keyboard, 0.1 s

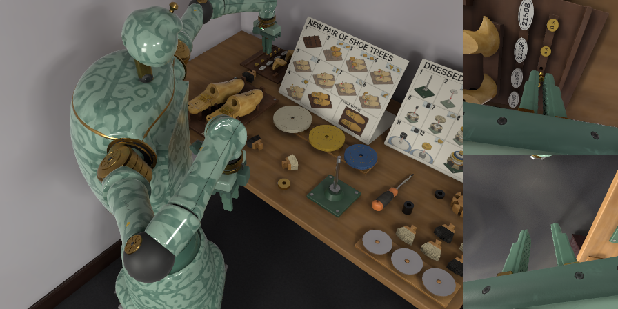R -52 864 714, 0 100 0, 34 1 94, 30. L 84 1076 1682, 1 100 -1, -71 1 71, 8. Base. Camera 1982, -4 71 71, 100 6 0

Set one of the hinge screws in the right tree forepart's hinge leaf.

L> x8 B -11 -7 0.0
